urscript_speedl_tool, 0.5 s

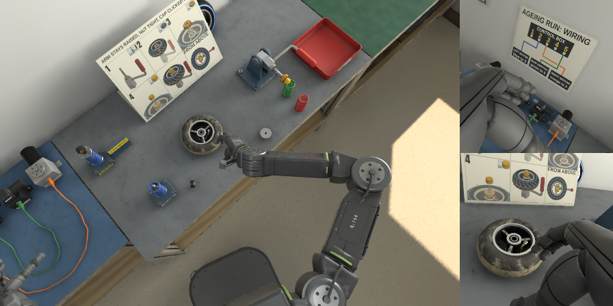R -35 975 306, -41 91 -8, -13 3 99, 58, tips 13 4 104, 20 75 105, 5 74 105, -8 34 56, -18 33 49. L -472 707 -26, -5 54 84, 99 -5 10, 81, tips 13 10 103, 18 -89 104, 3 -89 105, -11 -90 102, -24 -88 86. Base. Camera 1125, -1 96 29, 100 1 0

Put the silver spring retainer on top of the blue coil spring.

speedl(in_tool([-0.210, 0.092, -0.047, -0.11, -0.18, 0.27]), a=5) # right
rq_move(72) # right
set_thumb([0.000, 0.000, 0.000]) # right
set_index([0.000, 0.000, 0.000]) # right
set_middle([0.000, 0.000, 0.000]) # right
set_ring([0.000, 0.000, 0.000]) # right
set_little([0.000, 0.000, 0.000]) # right
speedl(in_tool([0.000, 0.001, 0.000, 0.00, 0.00, 0.00]), a=5) # left
rq_move(0) # left
set_thumb([0.000, 0.000, 0.000]) # left
set_index([0.000, 0.000, 0.000]) # left
set_middle([0.000, 0.000, 0.000]) # left
set_ring([0.000, 0.000, 0.000]) # left
set_little([0.000, 0.000, 0.000]) # left
set_base([0.000, 0.000, 0.000])
